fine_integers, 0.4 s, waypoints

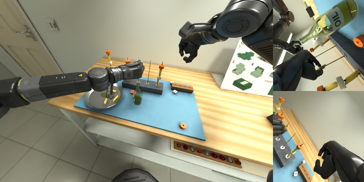R 517 -274 236, 23 -17 -96, 97 2 23, 5, tips 17 33 106, 18 61 108, 7 44 74, -10 40 66, -21 39 59. L 593 -87 159, 91 -39 -13, 38 92 -4, 1, tips 15 -35 125, 16 -58 126, 7 -44 72, -10 -40 64, -21 -39 58. Base. Head -8 35. Camera 163 -13 408, 71 -11 -70, -14 -99 2
51680,-27406,23557,20182,20204,648,491,1741,3269,10650,1805,6140,10812,669,4379,7404,-1005,3973,6617,-2115,3912,5933,59279,-8669,15894,3040,16826,-3295,94,1471,-3471,12488,1574,-5754,12613,671,-4375,7246,-955,-4008,6432,-2135,-3904,5829,0,0,0,-1382,6106

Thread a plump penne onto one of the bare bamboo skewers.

51642,-27432,23582,20179,20199,647,464,1737,3190,10698,1805,6134,10804,667,4386,7421,-1010,3982,6614,-2085,3902,5937,59264,-8702,13020,3385,18541,-2991,0,1488,-3652,12445,1557,-5513,12543,668,-4374,7234,-959,-4015,6417,-2119,-3903,5822,-1,-2,-2,-1379,6107
